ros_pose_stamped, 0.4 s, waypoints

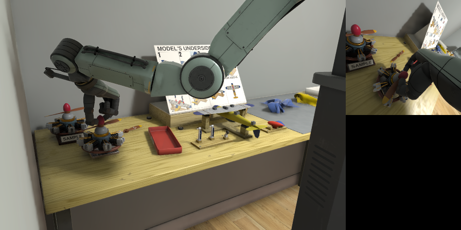R 417 476 900, 3 1 -100, 75 -66 2, 14, tips 23 33 128, 24 78 130, 8 54 76, -13 52 67. Camera -414 446 1196, 92 -23 -31, -24 -97 2
pose: {position: {x: 0.4170, y: 0.4756, z: 0.9002}, orientation: {x: 0.911, y: 0.413, z: 0.015, w: 0.001}}
gripper: {position: 0.0135}
thumb: {thumb_x: 0.0225, thumb_y: 0.0334, thumb_z: 0.1284}
index: {index_x: 0.0236, index_y: 0.0775, index_z: 0.1301}
middle: {middle_x: 0.0083, middle_y: 0.0545, middle_z: 0.0760}
ring: {ring_x: -0.0135, ring_y: 0.0519, ring_z: 0.0673}

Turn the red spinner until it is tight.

pose: {position: {x: 0.4186, y: 0.4752, z: 0.8995}, orientation: {x: 0.854, y: 0.520, z: 0.002, w: -0.004}}
gripper: {position: 0.0144}
thumb: {thumb_x: 0.0231, thumb_y: 0.0325, thumb_z: 0.1284}
middle: {middle_x: 0.0084, middle_y: 0.0546, middle_z: 0.0760}
ring: {ring_x: -0.0135, ring_y: 0.0520, ring_z: 0.0674}
